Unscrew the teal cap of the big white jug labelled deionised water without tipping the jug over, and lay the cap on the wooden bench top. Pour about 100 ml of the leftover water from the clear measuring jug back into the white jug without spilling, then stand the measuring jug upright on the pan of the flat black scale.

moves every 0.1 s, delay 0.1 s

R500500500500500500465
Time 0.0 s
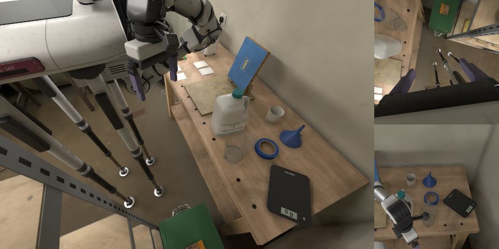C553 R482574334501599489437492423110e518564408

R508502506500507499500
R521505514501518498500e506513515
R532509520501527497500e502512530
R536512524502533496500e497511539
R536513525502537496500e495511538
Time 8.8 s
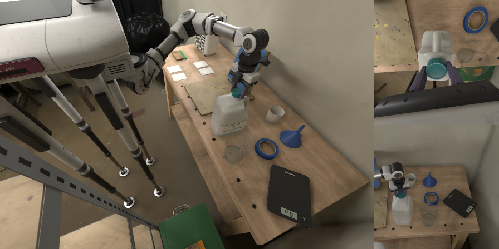C553 R557623384500600501561501421046e502578455

R501507499499448500500e500503502
R501506499499451500500e500503502
R501499499499469500500e500501501
R501491499499488500500
R500478500
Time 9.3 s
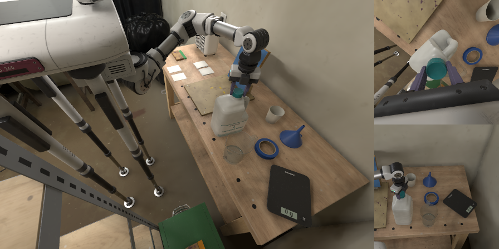C553 R558623384500600500599500484046e503578455

R500472500
R500481500
R500494500
hold
hold
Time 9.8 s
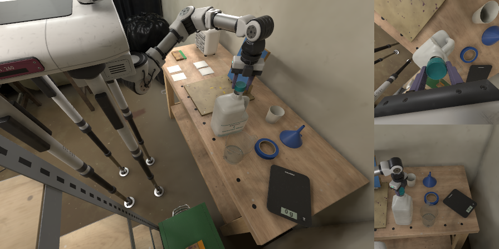C553 R558614384500600500599500485046e501574453

R516497504500507500500
R534495507500515500500
R546500509500523500500
R551509510500530499500
R547521510500535498500
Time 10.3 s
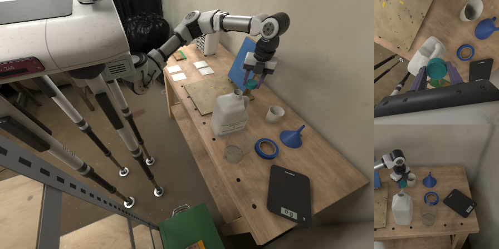C553 R572614387499600499591501460046e507577449

R540532509501536498500
R532543508501536498500
R525550507500536499500
R519555508500534499500
R516556508500531499500
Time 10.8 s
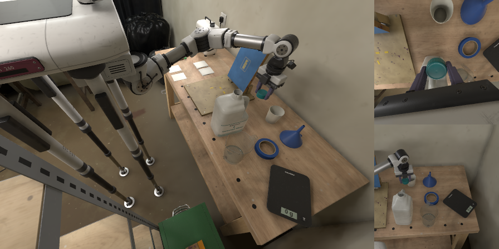C553 R590635392499600500547500412046e517591444

R514556507500528499500
R514556507500526499500
R516555509500523499500
R517552509500519499500
R516547509500512499500
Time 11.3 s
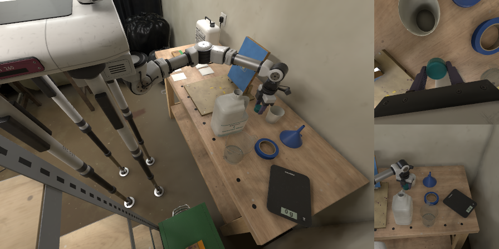C553 R598665396499600500500500400046e520607444

R514540507500505499500
R511533505
R507526503
R503518501
R501511500
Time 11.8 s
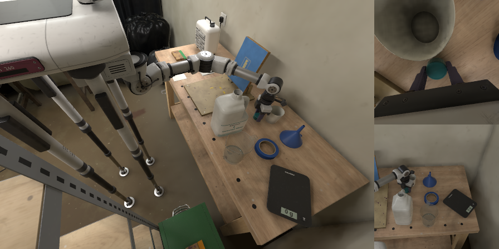C553 R604684399500600500492500400046e523617440

R500507500
R500506500
hold
R500501500
hold
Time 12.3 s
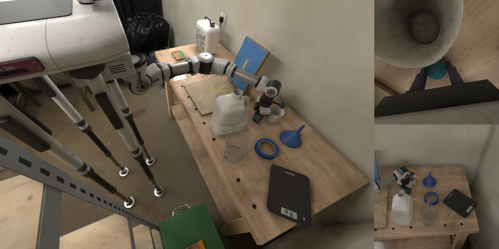C553 R604687399500600500492500400046e523619440

hold
R500501500
R500503500
hold
hold
R500503500500500500520
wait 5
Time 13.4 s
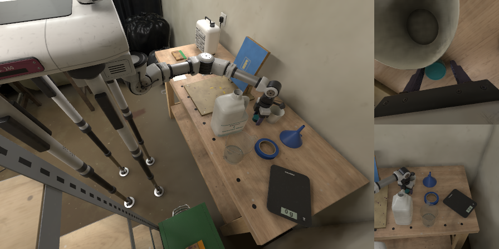C553 R604687399500600500492500400066e523619440

R499493500
R497478497e499492503
R493466486499498500500e500487501
R487462472500495501500e502485497
R485464461500492502500e506483489
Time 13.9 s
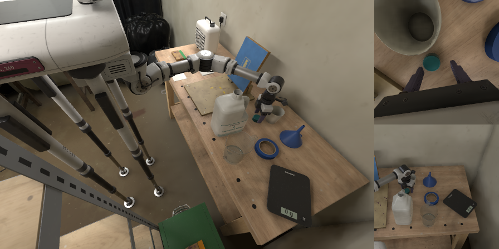C553 R602677395500600500494500400066e523616440

R487468456500489503500
R489468454500487503500
R490467454500487503500
R490466455499486503500
R487466457499486503500
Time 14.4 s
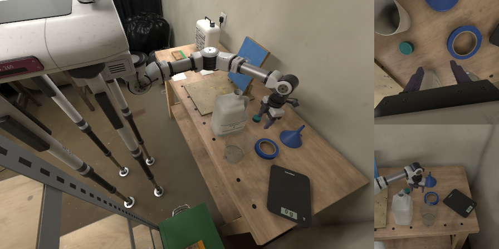C553 R596658371496600500516500401066e527607430

R482470459499486503500
R475478462499487503500
R474492469499490503500
R477508478499494502500
R485513487500497501500
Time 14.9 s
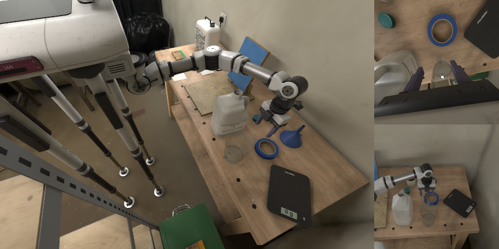C553 R585648351492600497538500408066e530601421

R493508495500499500500
hold
hold
hold
Re498493501
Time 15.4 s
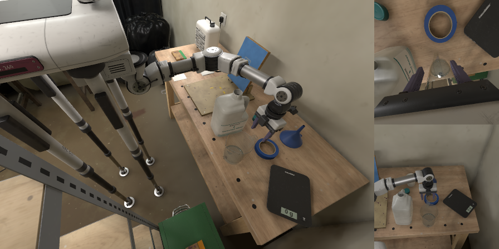C553 R582651349492600497540500408066e530602421

R500500500e496479500
R500500499e495469496
Re493466495
R499500499e493467493
Re492467491
